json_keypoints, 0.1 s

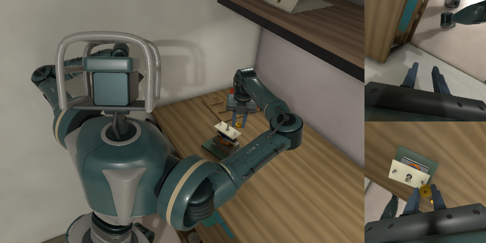R 533 -83 179, 0 0 -100, 46 -89 0, 26. L 330 331 221, 0 0 -100, -99 17 0, 32. Base. Camera -341 -491 930, 62 49 -62, 62 -78 1
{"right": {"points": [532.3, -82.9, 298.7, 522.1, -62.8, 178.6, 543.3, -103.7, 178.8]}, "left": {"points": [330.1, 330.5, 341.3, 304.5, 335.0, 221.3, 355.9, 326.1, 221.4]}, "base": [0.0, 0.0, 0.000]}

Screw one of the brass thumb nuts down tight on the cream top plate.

{"right": {"points": [530.2, -75.6, 286.7, 520.5, -60.9, 166.6, 540.8, -91.0, 166.7]}, "left": {"points": [330.2, 330.2, 341.4, 304.6, 334.8, 221.4, 356.0, 325.9, 221.4]}, "base": [0.1, 0.2, 0.000]}
